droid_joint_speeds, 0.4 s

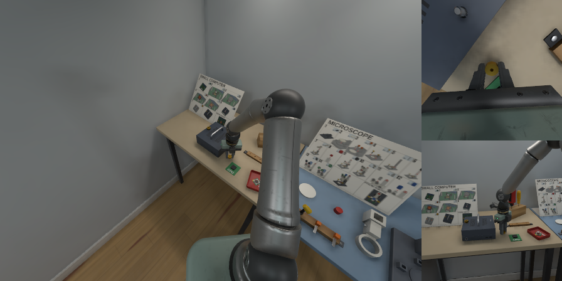R joints 16 46 19 101 -24 36 19, 566 -17 24, 0 0 -100, -3 -100 0, 24. Torso joints 588. Head -5 46. Camera 14 143 741, 69 -6 -72, -8 -100 0

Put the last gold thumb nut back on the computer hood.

[0.27, -0.04, 0.41, -0.11, -0.25, 0.30, -1.02, 1.00, 0.001, 0.00, 0.00]
